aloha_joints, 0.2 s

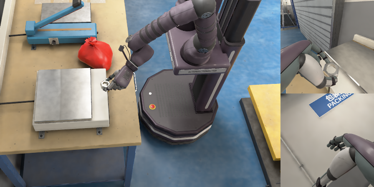R joints -95 61 -122 115 -34 -40 145, 582 -127 1541, 79 61 4, 55 -74 39, 114, tips 15 -24 137, 21 109 141, 4 109 141, -13 110 136, -28 111 118. L joints -13 12 -21 127 59 -37 -3, 566 361 985, 63 -10 -77, -30 -95 -12, 26, tips 16 -9 140, 15 -63 141, 7 -38 65, -9 -37 57, -23 -36 52. Torso joints 527. Camera 593 1249 2236, -12 -55 -83, -99 11 8
[-0.222, 0.215, -0.364, 2.213, 1.026, -0.651, -0.059, 0.23, 0.016, -0.009, 0.140, 0.015, -0.063, 0.141, 0.007, -0.038, 0.065, -0.009, -0.037, 0.057, -0.023, -0.036, 0.052, -1.658, 1.060, -2.135, 2.015, -0.600, -0.707, 2.530, 1.00, 0.015, -0.024, 0.137, 0.021, 0.109, 0.141, 0.004, 0.109, 0.141, -0.013, 0.110, 0.136, -0.028, 0.111, 0.118, 0.527]

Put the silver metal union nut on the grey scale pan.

[-0.295, 0.300, -0.339, 2.061, 1.335, -0.665, -0.272, 0.10, 0.017, -0.032, 0.136, 0.018, -0.041, 0.132, 0.007, -0.038, 0.065, -0.009, -0.036, 0.057, -0.023, -0.036, 0.052, -1.659, 1.059, -2.136, 2.015, -0.601, -0.707, 2.530, 1.00, 0.015, -0.024, 0.137, 0.021, 0.109, 0.141, 0.004, 0.109, 0.141, -0.013, 0.110, 0.136, -0.028, 0.111, 0.118, 0.527]
